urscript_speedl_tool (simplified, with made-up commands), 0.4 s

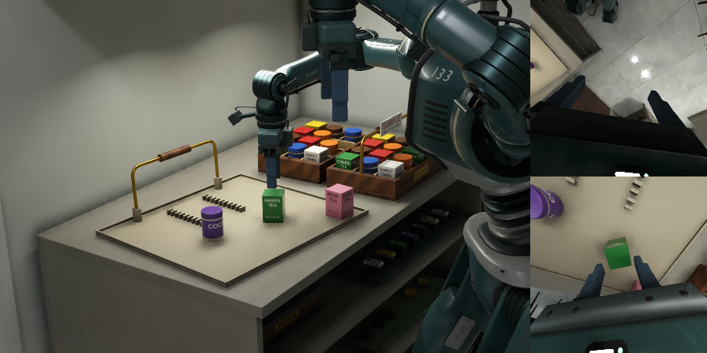R -3 672 1816, 0 100 0, 14 0 99, 52. L 88 339 1229, 0 100 0, 7 0 -100, 110. Base. Camera 776, -1 35 94, 100 3 0

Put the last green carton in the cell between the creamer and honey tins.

right: speedl(in_tool([0.000, 0.000, 0.043, 0.00, 0.00, 0.00]), a=5)
right: rq_move(113)
left: speedl(in_tool([0.000, 0.000, 0.000, 0.00, 0.00, 0.00]), a=5)
left: rq_move(0)
set_base([0.000, 0.000, 0.000])
